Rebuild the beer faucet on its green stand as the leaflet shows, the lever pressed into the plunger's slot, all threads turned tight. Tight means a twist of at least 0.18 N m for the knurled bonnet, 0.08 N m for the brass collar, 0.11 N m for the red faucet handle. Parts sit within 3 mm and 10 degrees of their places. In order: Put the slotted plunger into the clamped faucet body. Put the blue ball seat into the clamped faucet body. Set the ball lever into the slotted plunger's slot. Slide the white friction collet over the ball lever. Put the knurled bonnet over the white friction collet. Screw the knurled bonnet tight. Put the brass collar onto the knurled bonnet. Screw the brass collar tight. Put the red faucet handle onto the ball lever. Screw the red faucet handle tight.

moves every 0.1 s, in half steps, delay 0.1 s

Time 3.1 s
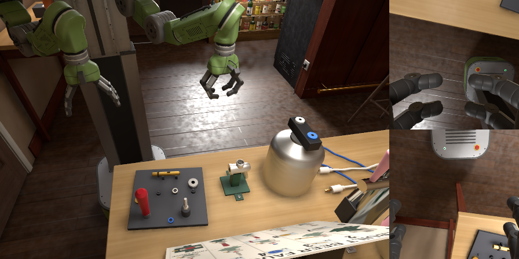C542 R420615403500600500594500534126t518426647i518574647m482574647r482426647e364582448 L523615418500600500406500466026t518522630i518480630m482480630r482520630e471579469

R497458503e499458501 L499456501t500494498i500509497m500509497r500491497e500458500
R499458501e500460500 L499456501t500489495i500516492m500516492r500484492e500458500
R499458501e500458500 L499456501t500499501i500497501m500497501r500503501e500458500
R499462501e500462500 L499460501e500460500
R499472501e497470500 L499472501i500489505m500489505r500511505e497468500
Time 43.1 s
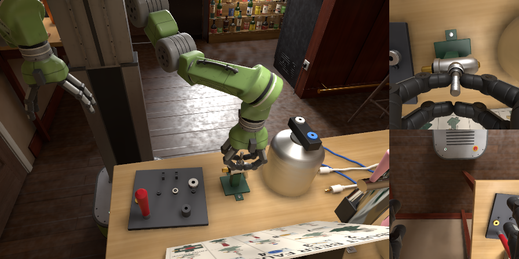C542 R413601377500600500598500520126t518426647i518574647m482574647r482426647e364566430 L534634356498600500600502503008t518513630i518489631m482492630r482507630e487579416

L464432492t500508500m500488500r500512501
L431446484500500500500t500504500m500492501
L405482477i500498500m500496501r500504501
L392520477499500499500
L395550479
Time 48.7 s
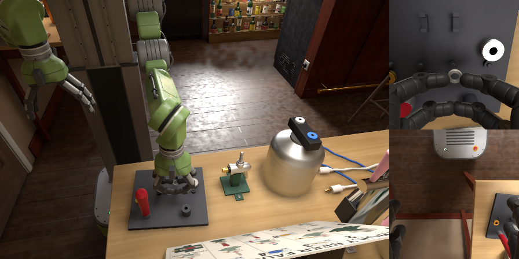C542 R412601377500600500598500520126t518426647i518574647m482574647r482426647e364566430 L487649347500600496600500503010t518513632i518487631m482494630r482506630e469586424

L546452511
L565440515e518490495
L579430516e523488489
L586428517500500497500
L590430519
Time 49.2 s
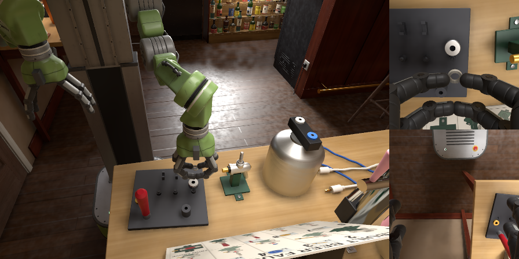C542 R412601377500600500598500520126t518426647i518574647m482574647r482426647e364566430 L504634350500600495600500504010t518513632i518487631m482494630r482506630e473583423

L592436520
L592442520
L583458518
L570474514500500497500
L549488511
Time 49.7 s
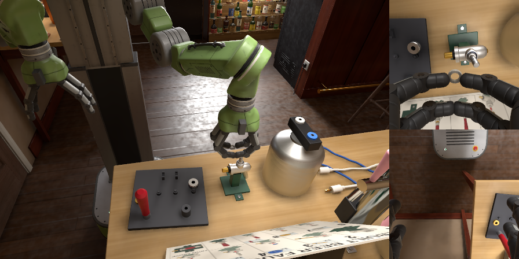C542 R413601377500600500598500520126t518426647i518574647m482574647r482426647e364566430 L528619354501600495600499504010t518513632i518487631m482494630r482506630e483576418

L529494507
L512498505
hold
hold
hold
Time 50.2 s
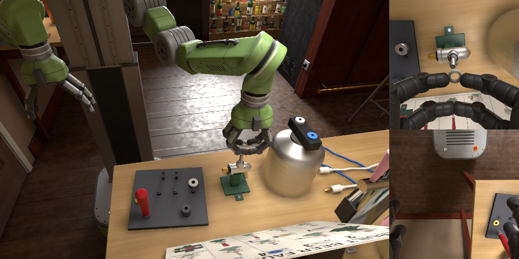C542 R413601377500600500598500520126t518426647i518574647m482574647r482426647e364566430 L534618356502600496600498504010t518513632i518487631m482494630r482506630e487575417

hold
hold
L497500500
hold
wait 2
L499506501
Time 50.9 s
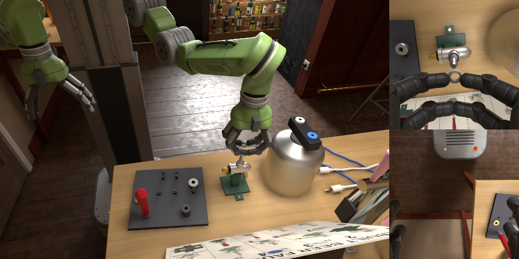C542 R413601377500600500598500520126t518426647i518574647m482574647r482426647e364566430 L534619356502600496600498504010t518513632i518487631m482494630r482506630e486575417

L497518503
L496524502499500499500
L496524502
L499520501
L499516501
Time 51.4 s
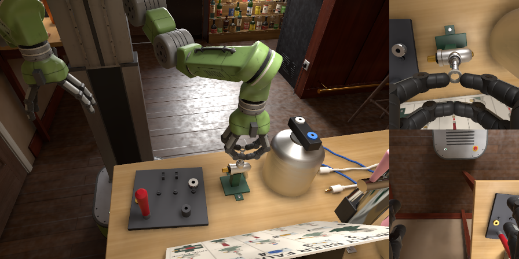C542 R413601377500600500598500520126t518426647i518574647m482574647r482426647e364566430 L534624356502600495600498504010t518513632i518487631m482494630r482506630e486577418

L499514501
L499516501
L499520501t500495496i500506497
L499522501
L499524501
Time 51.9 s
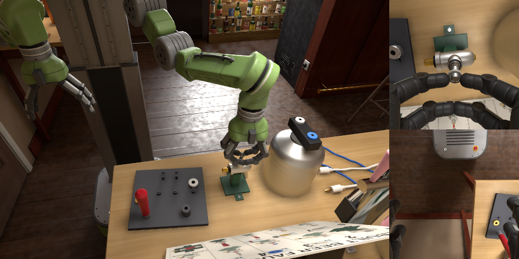C542 R413601377500600500598500520126t518426647i518574647m482574647r482426647e364566430 L534629355502600495600498504010t518513632i518487631m482494630r482506630e485579418

L499524501
L497520503
L499512501
L499506501
hold
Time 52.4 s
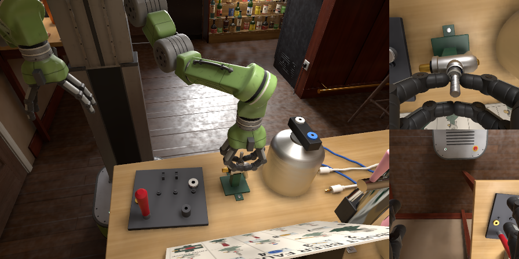C542 R413601377500600500598500520126t518426647i518574647m482574647r482426647e364566430 L534635355502600495600498504010t518513631i518487632m482494630r482506630e485581419

hold
Lt500497498i500505497m500504498r500496498
Lt500499499i500502499m500502499r500498499
Lt500501500i500499500m500499500r500501500
L497496503t500502500i500498500m500499500
L497488503t500502500i500497500m500498500r500502500
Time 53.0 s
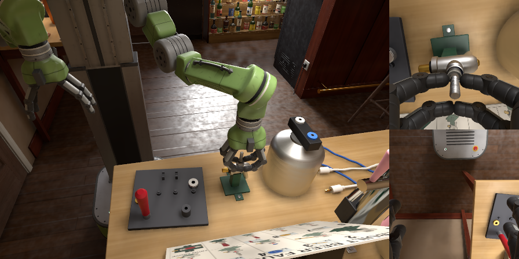C542 R413601377500600500598500520126t518426647i518574647m482574647r482426647e364566430 L534635356502600495600498504011t518513630i518486632m482493631r482507631e485581419

L499474501t500506500i500494500m500490500r500509500
L497454500500498500500t500506500i500494499m500488500r500512500
L493438499500492500500t500504500i500496499
L471436490500468503500i500499499
L443446479502444504500
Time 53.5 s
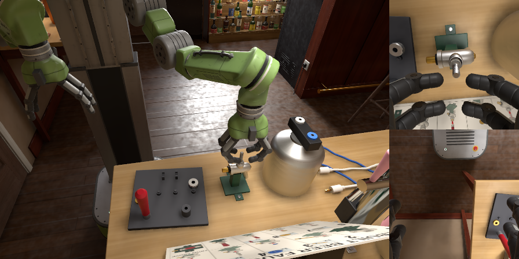C542 R413601377500600500598500520126t518426647i518574647m482574647r482426647e364566430 L533624355503600495600498510024t518520631i518480631m482482631r482518631e485578418

L416472474502428504500
L398504479502418504500
L403542494500414506500e461512519
L418572508500416506500e465526528
L440588519502420504500e472528531
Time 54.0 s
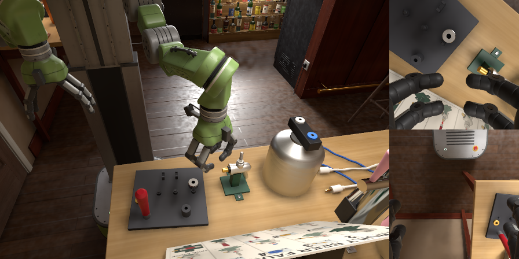C542 R412601377500600500598500520126t518426647i518574647m482574647r482426647e364566430 L510626351502600498568501573024t518520631i518480631m482481631r482520631e476575420

L456588525502426504500e478524531
L469578526500442503500
L479566524500462500500
L485544516500482500500
L491526510
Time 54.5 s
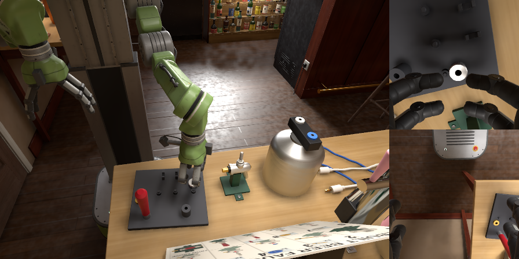C542 R413601377500600500598500520126t518426647i518574647m482574647r482426647e364566430 L500647357501600500521500598024t518520631i518480631m482481631r482520631e471581428

L496512507
hold
hold
hold
L499498501
L499500501e501488499
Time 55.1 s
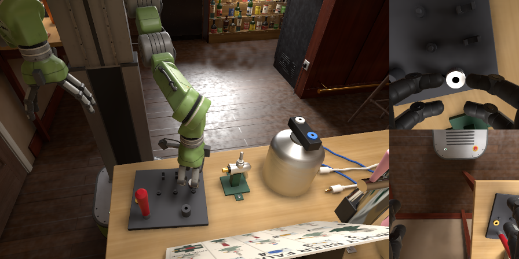C542 R413601377500600500598500520126t518426647i518574647m482574647r482426647e364566430 L499649358500600500521500598024t518520631i518480631m482481631r482520631e470582429

L500508503500504500500e501490499
Re500498500 L502518504500508500500e501502499
L502528504500510500500
L503530503499510501500
L502532504
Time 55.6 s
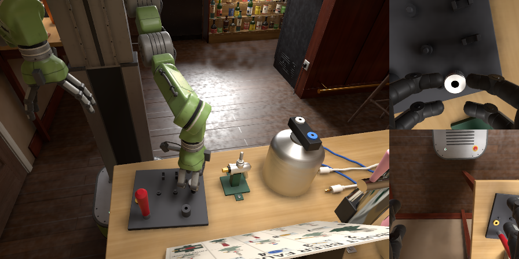C542 R413601377500600500598500520126t518426647i518574647m482574647r482426647e364565430 L500654358500600500526500596024t518520631i518480631m482481631r482520631e470582429

L500530503500502500500
L499524501
L499518501
L499510501
hold
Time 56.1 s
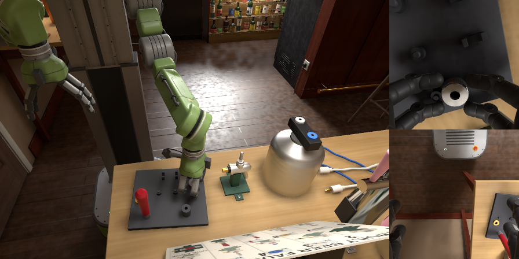C542 R412601377500600500598500520126t518426647i518574647m482574647r482426647e364565430 L500661358500600500528500596024t518520631i518480631m482481630r482520631e471584428

Lm500498501
hold
Lt500496500i500503500m500501501r500497500
Lt500495500i500505500m500504501r500495500
Lt500495500i500505500r500495500
Lt500496500i500505500m500504501r500495500
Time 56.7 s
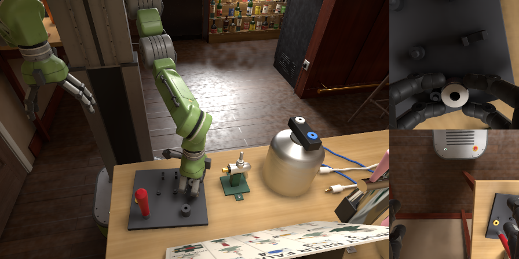C542 R413601377500600500598500520126t518426647i518574647m482574647r482426647e364565430 L500661358500600500528500596017t518516630i518483631m482484630r482517631e471584428

Lt500497500i500505500m500504501r500495500
Lt500502500i500505500m500505500r500495500
Lt500503500i500500499m500505500r500499500
Lm500502500
Lt500497499i500504498m500503498r500496498
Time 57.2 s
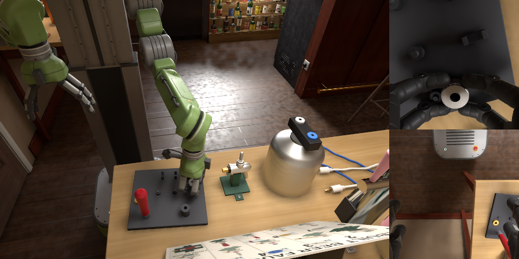C542 R412601377500600500598500520126t518426647i518574647m482574647r482426647e364565430 L500661358500600500528500596014t518516631i518487631m482489631r482513631e471584428

Li500505498r500495497
Lr500496498
L499492501
L499484501
L499472501t500497499i500505498
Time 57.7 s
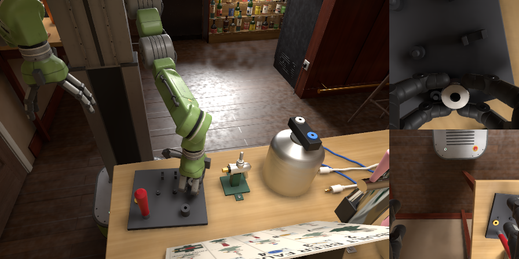C542 R413601377500600500598500520126t518426647i518574647m482574647r482426647e364565430 L500661358500600500528500596012t519515631i518487631m482490630r482511630e471584428

L500466503
L500466503
L499470501
L499482501
hold
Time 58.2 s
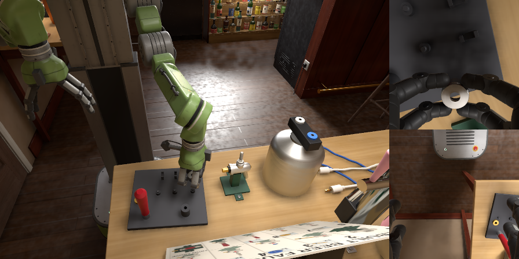C542 R412601377500600500598500520126t518426647i518574647m482574647r482426647e364565430 L500653358500600500528500596012t519515631i518487631m482490630r482511630e470582429

hold
hold
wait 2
Lt500497498i500506497m500501500r500498500
L500498503
hold
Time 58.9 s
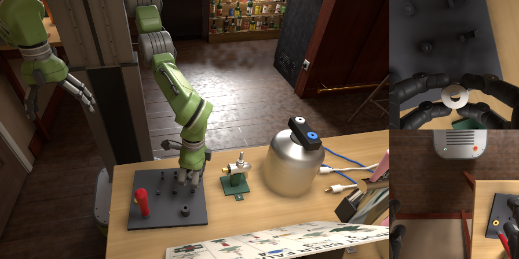C542 R413601377500600500598500520126t518426647i518574647m482574647r482426647e364565430 L500652358500600500528500596012t519515631i518487631m482490630r482511630e471582429

hold
hold
L500492503500488500500
L503482503500470500500
L511468502499444499500
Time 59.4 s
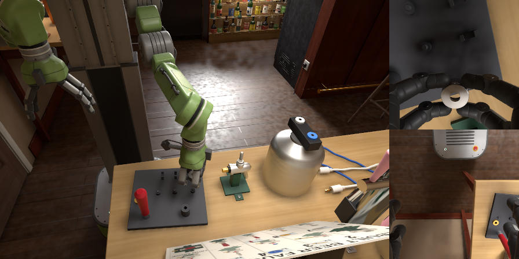C542 R413601377500600500598500520126t518426647i518574647m482574647r482426647e364565430 L500652358500600500525500597012t519515631i518487631m482490630r482511631e471582429

L520456504499420499500
L532448507500404500500i500507496m500502499
L539446505500392500500r500497499
L543448506499388499500t500496497i500508495r500496498e514476491
L546450506499388499500e514478491
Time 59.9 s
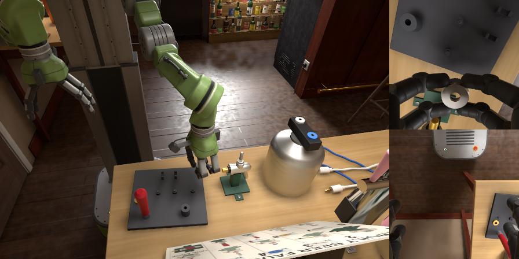C542 R412601377500600500598500520126t518426647i518574647m482574647r482426647e364565430 L507640359500600499450501586012t519515631i518487631m482490630r482511631e472576428

L547450504499388499500m500502499
L549454506499386499500
L550456507499386499500
L551458505497390497500
L551466505497400497500
